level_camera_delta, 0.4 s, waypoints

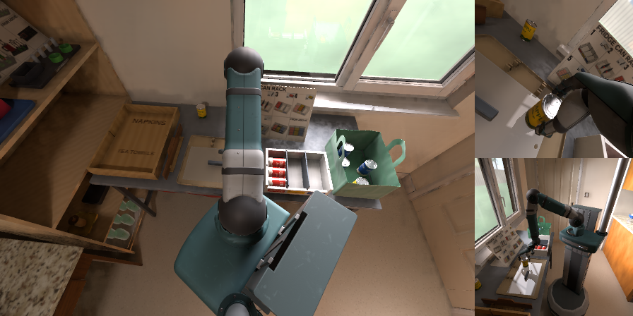R -1 855 581, -6 100 4, 9 -4 100, 74, tips 15 2 125, 21 92 125, 4 92 126. Base. Head -52 58. Camera 1742, 0 85 53, 100 0 0

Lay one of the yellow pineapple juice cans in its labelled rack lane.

R503507497520533529502t500499500i500501500m500501500 B500500500
